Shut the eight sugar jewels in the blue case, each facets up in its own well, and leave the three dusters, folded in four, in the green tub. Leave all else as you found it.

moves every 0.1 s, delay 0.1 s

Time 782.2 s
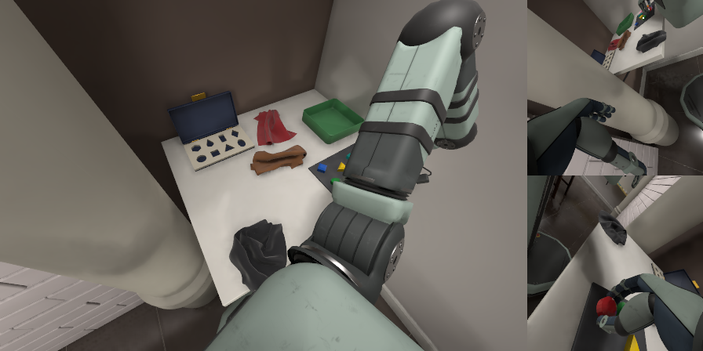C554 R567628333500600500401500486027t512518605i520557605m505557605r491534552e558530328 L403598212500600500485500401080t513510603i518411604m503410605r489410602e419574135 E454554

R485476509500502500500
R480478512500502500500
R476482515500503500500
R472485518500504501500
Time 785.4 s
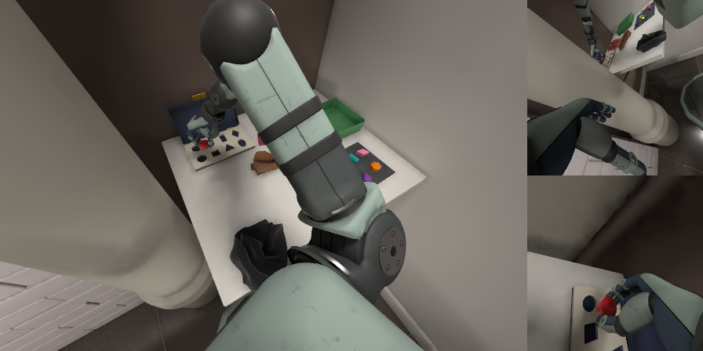C554 R450617367500600500404501528027t513518605i520557605m505557605r491535551e494526314 L403598212500600500485500401080t513510603i518411604m503410605r489410602e420574135 E454554

R490506503
R495503501
Rt500507499
hold
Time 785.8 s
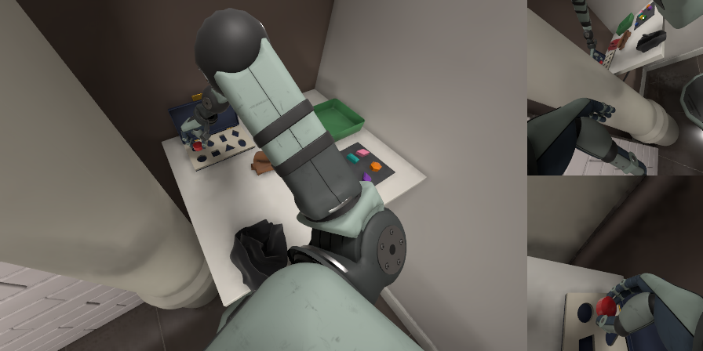C554 R445619368500600500404500529027t513518605i520557605m505557605r491535551e491530315 L403598211500600500485500401080t513510603i518411604m503410605r489410602e420574135 E454554

hold
hold
hold
R503499501
hold
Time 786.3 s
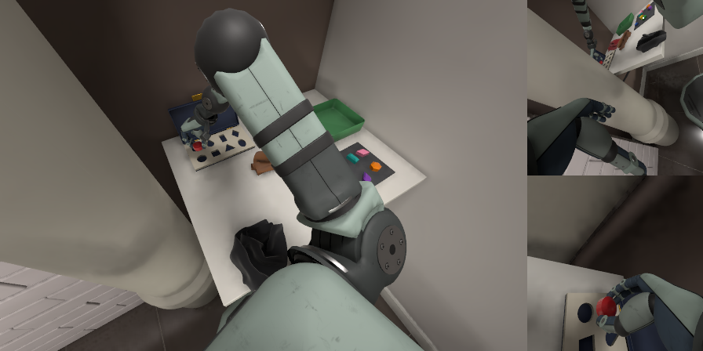C554 R445619368500600500404500529027t513518605i520557605m505557605r491535551e491530315 L403598212500600500485500401080t513510603i518411604m503410605r489410602e420574135 E454554

hold
hold
R501502500
R501504500
R501506499
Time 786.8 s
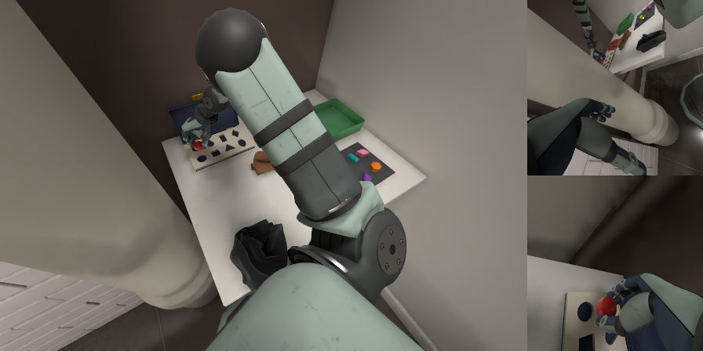C554 R445620369500600500404500529027t513518605i520557605m505557605r491535551e491530316 L403598212500600500485500401080t513510603i518411604m503410605r489410602e420574135 E454554

R501507499
R501509499
R501511499
R501512499
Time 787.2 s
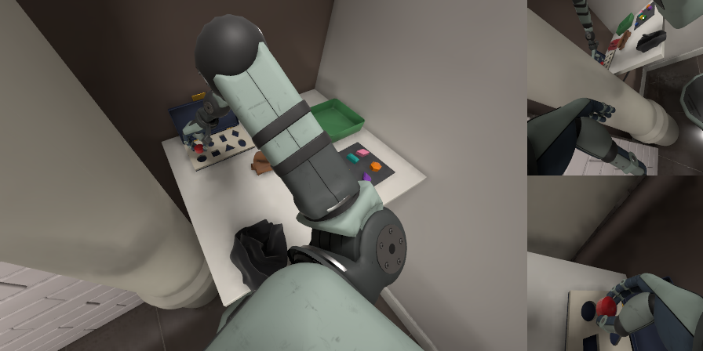C554 R445623368500600500404500529027t513518605i520557605m505557605r491535551e490532317 L403598212500600500485500401080t513510603i518411604m503410605r489410602e420574135 E454554

R501512498
R500510499
R500509499
R501506499
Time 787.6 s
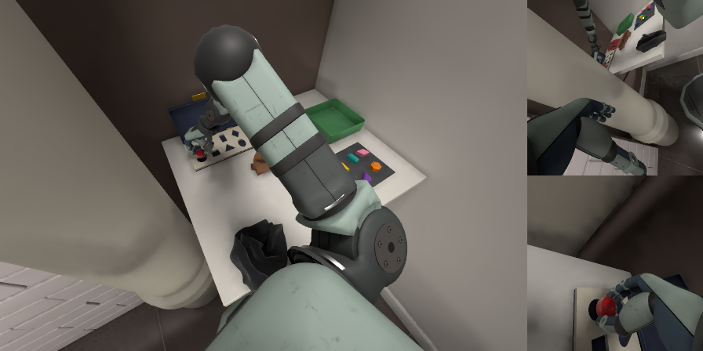C554 R445628368500600500404500529027t513518605i520557605m505557605r491535551e489534318 L403598212500600500485500401080t513510603i518411604m503410605r489410602e420574135 E454554

R501504499
hold
hold
hold
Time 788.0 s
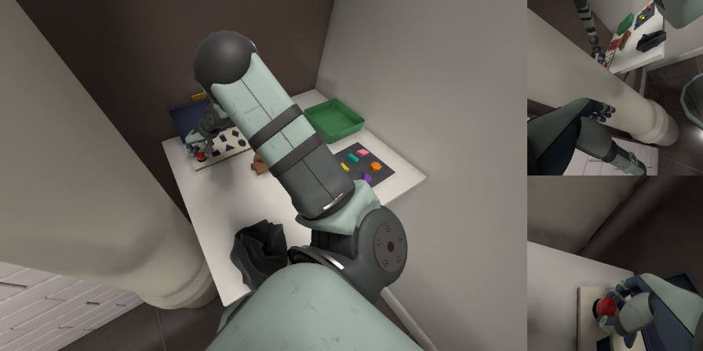C554 R445631367500600500404500529027t513518605i520557605m505557605r491535551e488536319 L403598211500600500485500401080t513510603i518411604m503410605r489410602e420574135 E454554

R501500500
R501502501
R501503501
R501502500
R500501500
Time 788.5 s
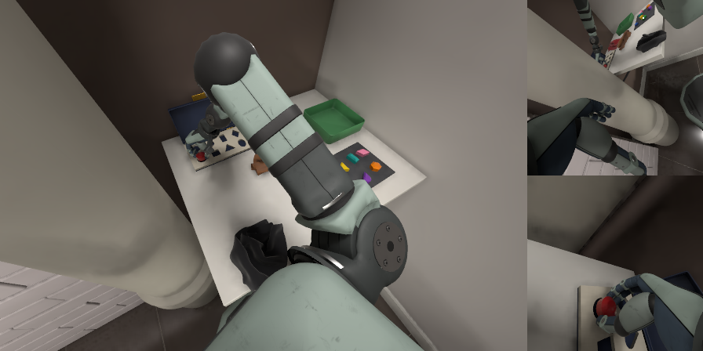C554 R445632368500600500404500529027t513518605i520557605m505557605r491535551e488536319 L403598211500600500485500401080t513510603i518411604m503410605r489410602e420574135 E454554

R501501500t499507499
R501499500
hold
hold
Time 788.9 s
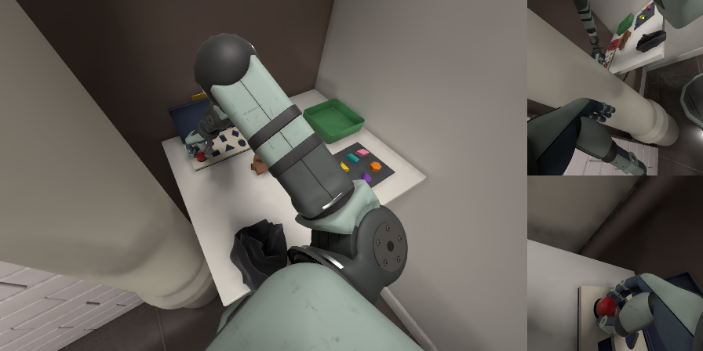C554 R444632368500600500404500529027t512518605i520557605m505557605r491535551e488537319 L403598212500600500485500401080t513510603i518411604m503410605r489410602e420574135 E454554

hold
hold
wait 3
R502499499
hold
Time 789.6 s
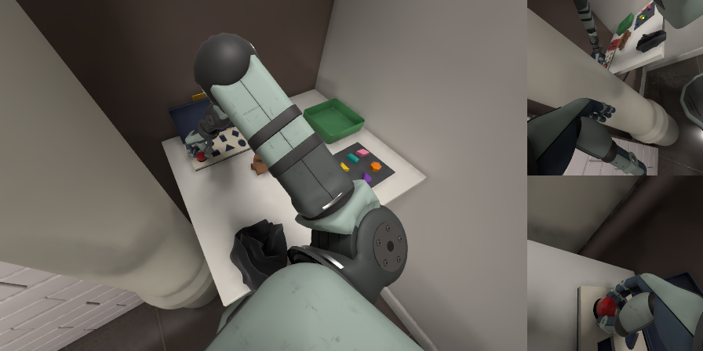C554 R444632368500600500404500529027t512518605i520557605m505557605r491535551e488536319 L403598212500600500485500401080t513510603i518411604m503410605r489410602e420574135 E454554

R502499498t502507499m500498500
R502500499
hold
R502501500
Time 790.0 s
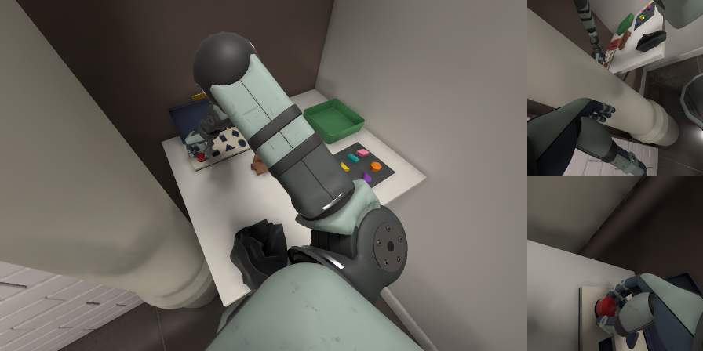C554 R445632367500600500404500529027t513518605i520557605m505557606r491535551e488536319 L403598212500600500485500401080t513510603i518411604m503410605r489410602e420574135 E454554

hold
R501501500
R501501500
hold
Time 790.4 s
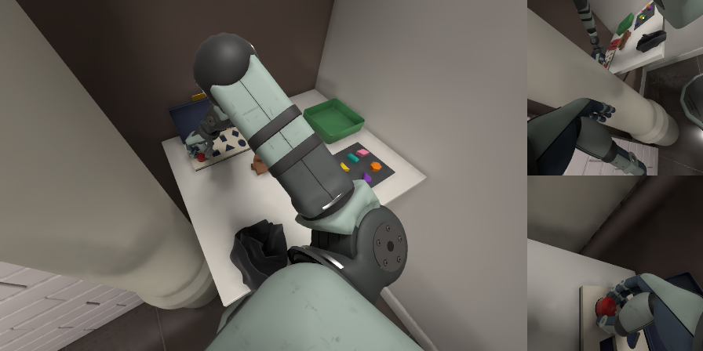C554 R445632367500600500404500529027t513518605i520557605m505557606r491535551e488536319 L403598212500600500485500401080t513510603i518411604m503410605r489410602e420574135 E454554

R501499500
hold
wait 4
R502500499t500504499i499498499
Rt500501500i500499500m500499500
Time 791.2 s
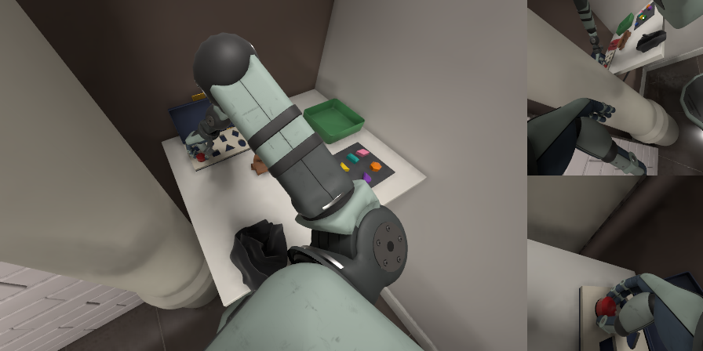C554 R445632367500600500404500529027t513518605i520557605m505557606r491535551e488536319 L403598212500600500485500401080t513510603i518411604m503410605r489410602e420574135 E454554

Rt500499500i500501500m500501500
hold
Rt500499500i500501500m500502500
Rt500499500i500501500m500502500
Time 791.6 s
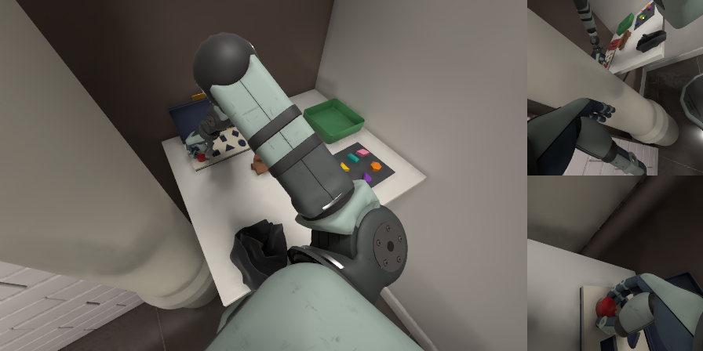C554 R445632367500600500404500529029t513516605i520558605m505558606r491535551e488536319 L403598212500600500485500401080t513510603i518411604m503410605r489410602e420574135 E454554

Rt500496500i500504500m500505500
Rt500492500i500508500m500511500r500499502
Rt500494500i500508500m500512500r500499503
Rt500498500m500510499r500499504
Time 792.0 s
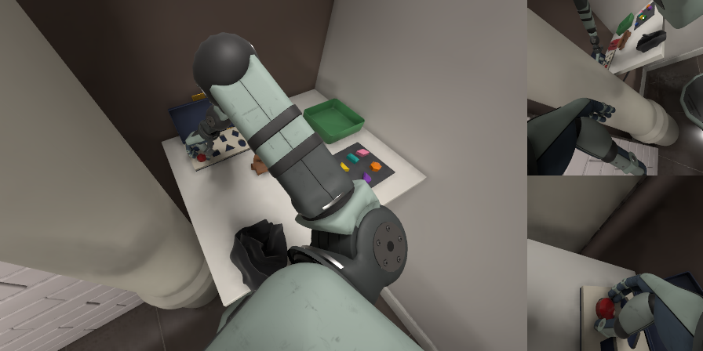C554 R445632367500600500404500529041t513511605i520564606m505565605r491534552e488536319 L403598212500600500485500401080t513510603i518411604m503410605r489410602e420574135 E454554

Rm500506499
Rt500501500m500500499
Rm500496501
Rt500501500m500496501
hold
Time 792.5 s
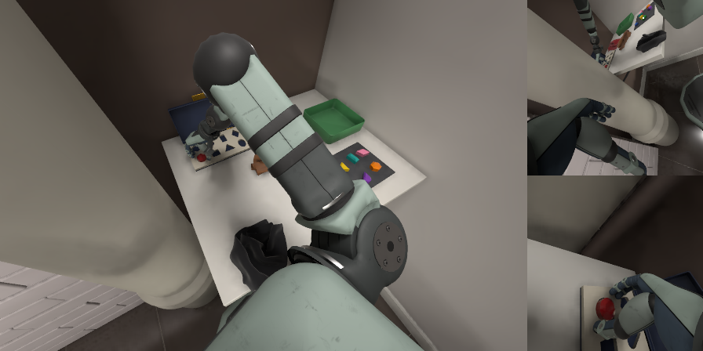C554 R445632367500600500404500529047t512510605i520568605m505571605r491534555e488536319 L403598212500600500485500401080t513510603i518411604m503410605r489410602e420574135 E454554

Rm500498500
R501498500
R501496500
R502494500
R502492500
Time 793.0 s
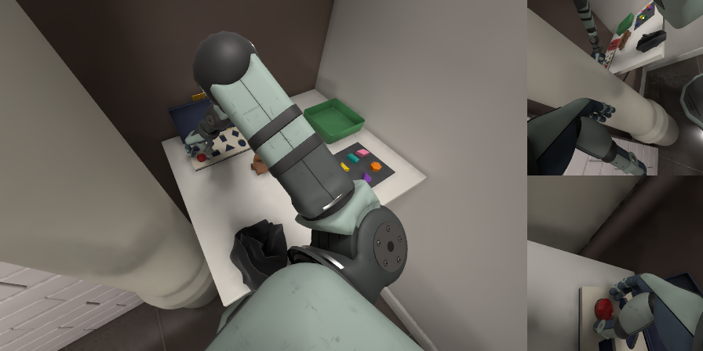C554 R445631367500600500404500529044t512511605i520568605m505568605r491534555e488536319 L403598212500600500485500401080t513510603i518411604m503410605r489410602e420574135 E454554

R501490500
R501487500
R501485500
R501487499
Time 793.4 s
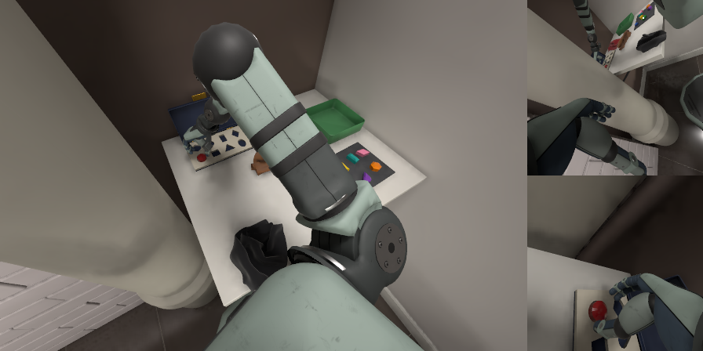C554 R445626367500600500404500529044t512511605i520568605m505567605r491534555e489533317 L403598211500600500485500401080t513510603i518411604m503410605r489410602e420574135 E454554

R501490500
R502493500
R501495500
R501497500
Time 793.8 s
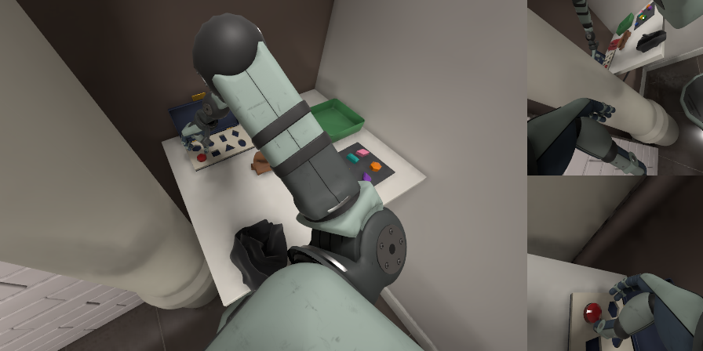C554 R445622367500600500404500529044t512511605i520568605m505567605r491534555e490531316 L403598212500600500485500401080t513510603i518411604m503410605r489410602e420574135 E454554

hold
hold
R507497500500501500500t500499500i500501500m500502500
R514494499500502500500
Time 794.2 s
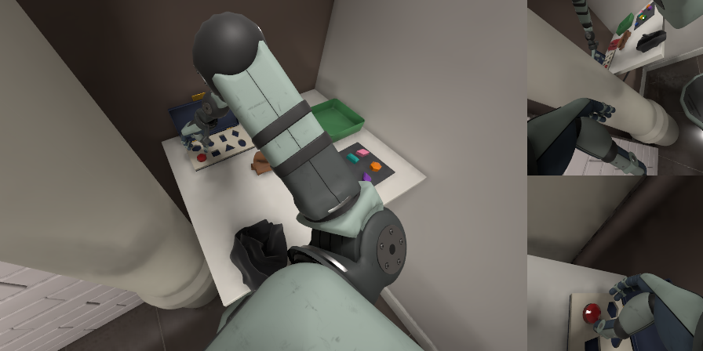C554 R445622367500600500404500529044t512511605i520568605m505568605r491534555e490530316 L403598212500600500485500401080t513510603i518411604m503410605r489410602e420574135 E454554

R521491498500502500500
R527488498500503500500
R534486497500504500500
R539486496500504500500
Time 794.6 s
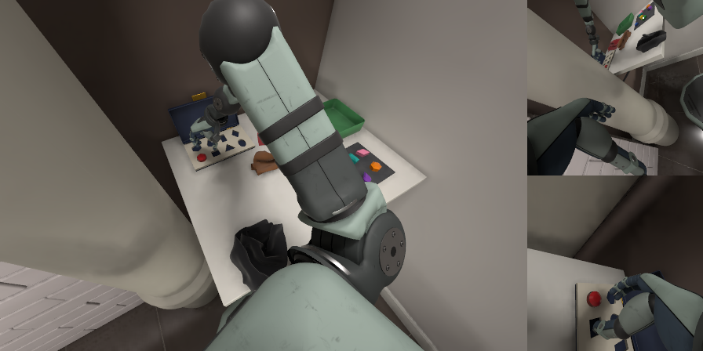C554 R455618366500600500406500533046t512510605i520568605m505569605r491534555e494526314 L403598212500600500485500401080t513510603i518411604m503410605r489410602e420574135 E454554

R542488496500504500500
R543490497500505500500
R543493497499505500500
R544496497499505500500
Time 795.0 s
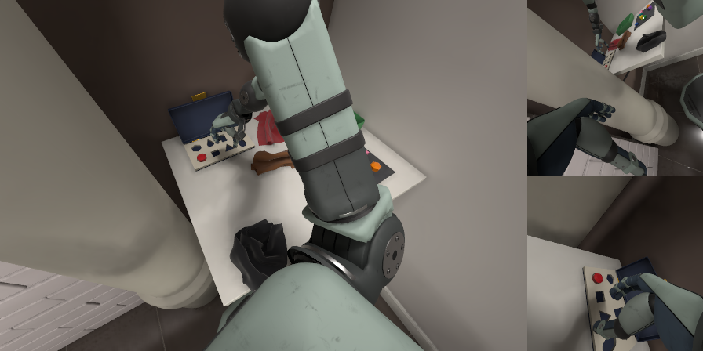C554 R473613365500600501408500540046t512510605i520568605m505569605r491534555e501518311 L403598212500600500485500401080t513510603i518411604m503410605r489410602e420574135 E454554

R544499496500505500500
R544500496500505500500
R545500496500505500500
R545500497500505500500e520496505
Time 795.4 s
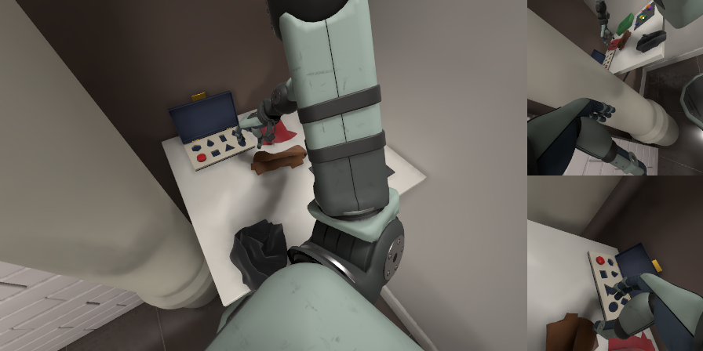C554 R492612363500600500411499547046t512510605i520568605m505569605r491534555e511514312 L403598212500600500485500401080t513510603i518411604m503410605r489410602e420574135 E454554

R544500497500505500500
R544500497500505500500
R544501496499505500500
R544501496500504499500
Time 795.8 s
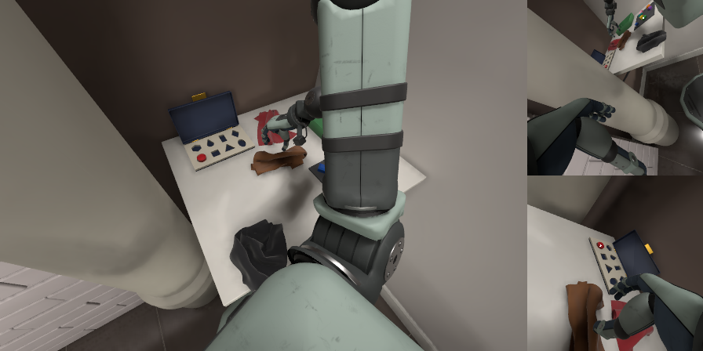C554 R511613362499600500415499553046t512510605i520568605m505569605r491534555e521513314 L403598212500600500485500401080t513510603i518411604m503410605r489410602e420574135 E454554

R545501496500505499500e517502505
R545500496500505500500e513505508
R543500497500505500500e516505508
R544500497500505500500e516507510
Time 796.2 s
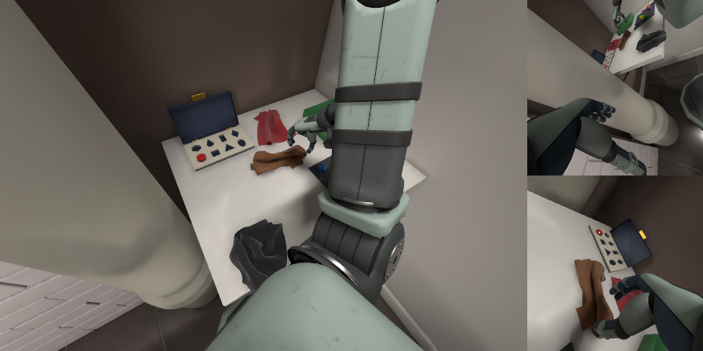C554 R530613360500600500419499559046t512510605i520568605m505569605r491534555e530513317 L403598212500600500485500401080t513510603i518411604m503410605r489410602e419574135 E454554

R544500496500505500500e518508510
R545501496500505500500e519509511
R544501497500505500500e520511511
R544501497500505500500e524510507
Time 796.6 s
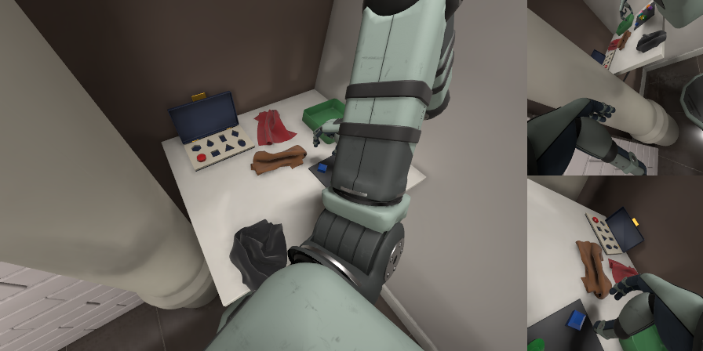C554 R550613358500600500424499565046t512510605i520568605m505569605r491534555e538517321 L403598212500600500485500401080t513510603i518411604m503410605r489410602e419574135 E454554

R543502496500505500500
R542505496500505500500
R542509496500505500500
R541512496500504500500
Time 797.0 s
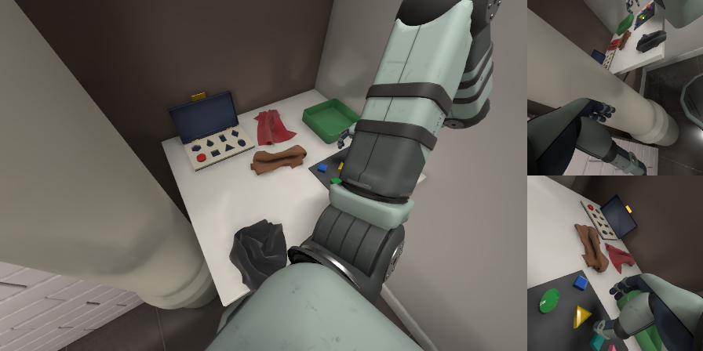C554 R568615357499600500429499571046t512510605i520568605m505569605r491534555e551521323 L403598212500600500485500401080t513510603i518411604m503410605r489410602e419574135 E454554

R540515497500504499500
R537518497500504499500
R532518497500504500500
R527515497500504500500
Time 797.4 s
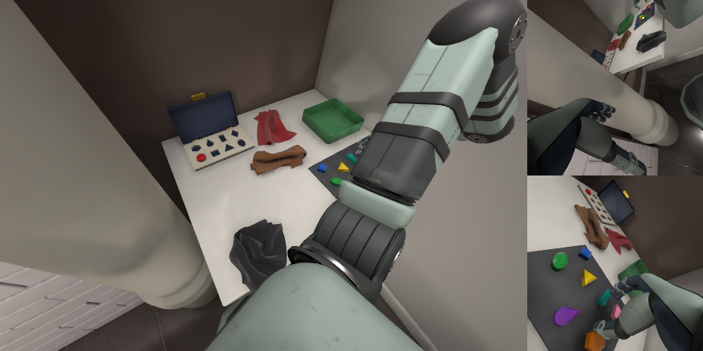C554 R585622355500600500434500575046t512510605i520568605m505569605r491534555e564528323 L403598212500600500485500401080t513510603i518411604m503410605r489410602e419574135 E454554

R520511498e513515503
R514508498501502499500e507515507
R507504499
R502501499500500500500
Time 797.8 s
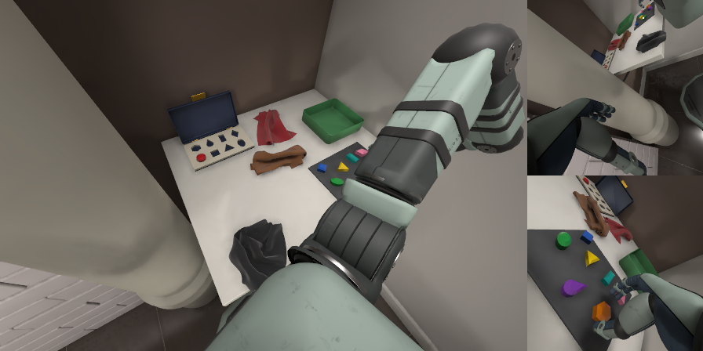C554 R593627355500600500437500577046t512510605i520568605m505569605r491534555e571536325 L403598212500600500485500401080t513510603i518411604m503410605r489410602e419574135 E454554

R500499499
hold
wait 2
R499500499
R498500499
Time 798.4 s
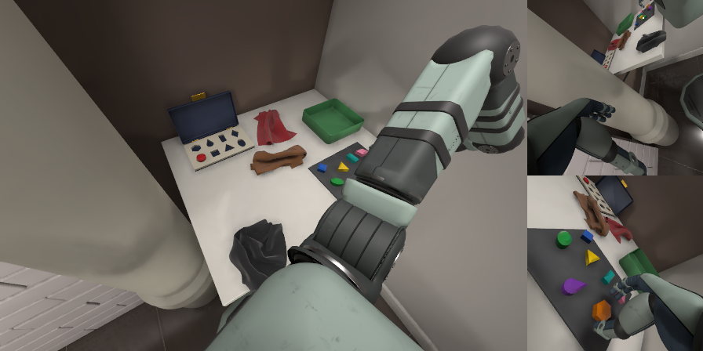C554 R593627355500600500436500577046t512510605i520568605m505569605r491534555e572536325 L403598212500600500485500401080t513510603i518411604m503410605r489410602e419574135 E454554

hold
hold
hold
hold
R501501501500498500500
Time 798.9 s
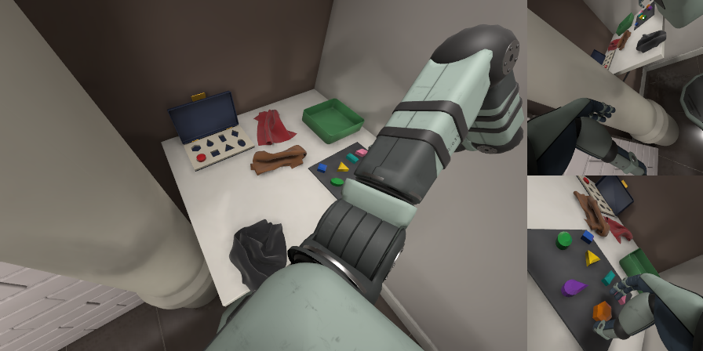C554 R593627355500600500436500577046t512510605i520568605m505569605r491534555e571536325 L403598212500600500485500401080t513510603i518411604m503410605r489410602e419574135 E454554

R502502502500497500500
R502503502500497500500
R501503502500497500500
R501503502500498500500
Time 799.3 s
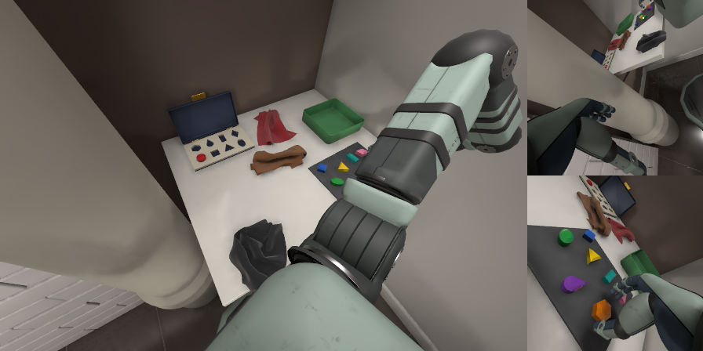C554 R593628356500600500433500574046t512510605i520568605m505569605r491534555e572537325 L403598212500600500485500401080t513510603i518411604m503410605r489410602e419574135 E454554

R501503501500498500500
R500504500
R500505500
R500505499
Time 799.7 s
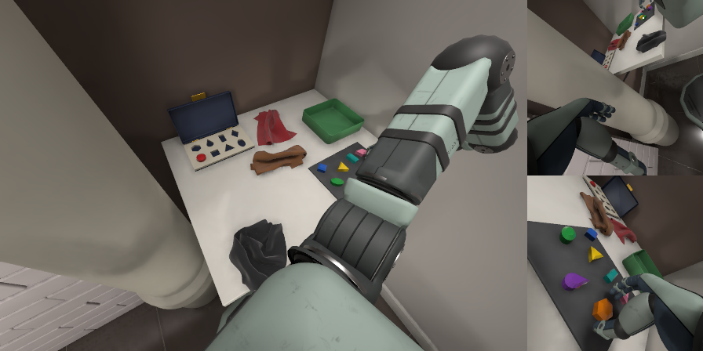C554 R594630356500600500431500573046t512510605i520568605m505569605r491534555e574539325 L403598212500600500485500401080t513510603i518411604m503410605r489410602e419574135 E454554

R500505499
R500505499
R501504499
R501503500
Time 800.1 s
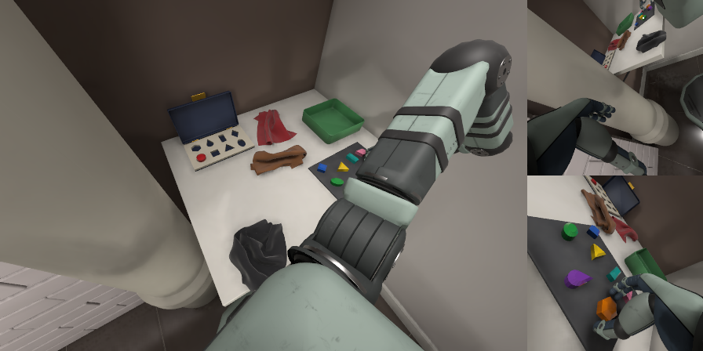C554 R594633356500600500432500573046t512510605i520568605m505569605r491534555e574541326 L403598212500600500485500401080t513510603i518411604m503410605r489410602e419574135 E454554

R500502500
hold
R500501499
R500501499
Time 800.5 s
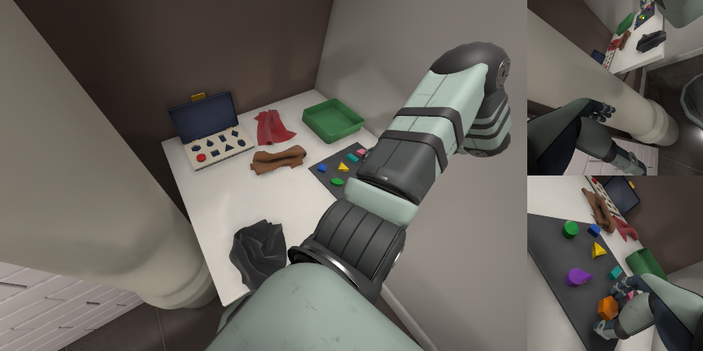C554 R594634356500600500432500573046t512510605i520568605m505569605r491534555e575541326 L403598212500600500485500401080t513510603i518411604m503410605r489410602e419574135 E454554

R500501499
R500501499
R500502499
R500499499
hold
R500500500
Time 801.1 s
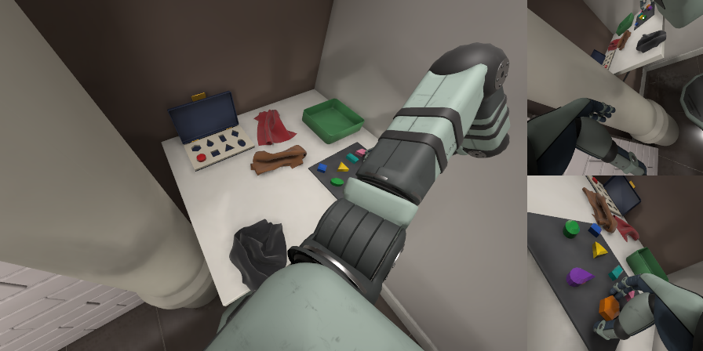C554 R594634356500600500432500573046t512510605i520568605m505569605r491534555e575542326 L403598212500600500485500401080t513510603i518411604m503410605r489410602e419574135 E454554

R500500500
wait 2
R500499500t500502500i500497500m500497500
R500498501500498500500t500504500i500495500m500495500
R500497501t500505500i500495500m500495500
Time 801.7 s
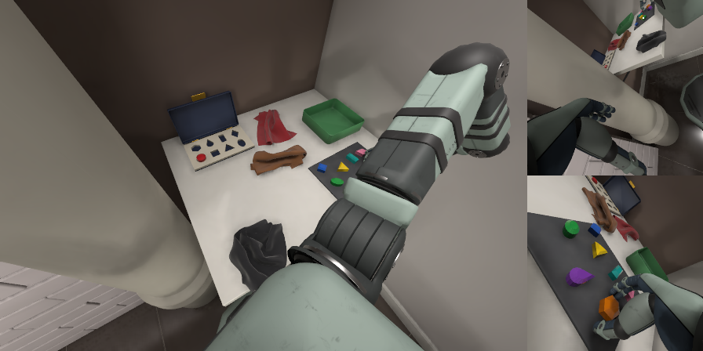C554 R594634356500600500432500573046t512510605i520568605m505569605r491534555e575542326 L403598212500600500485500401080t513510603i518411604m503410605r489410602e419574135 E454554

R499497500500498500500i500495500m500495500
Rt500504500i500494500m500495500
R500499500t500505500i500494500m500495500
Rt500505500i500494500m500495500
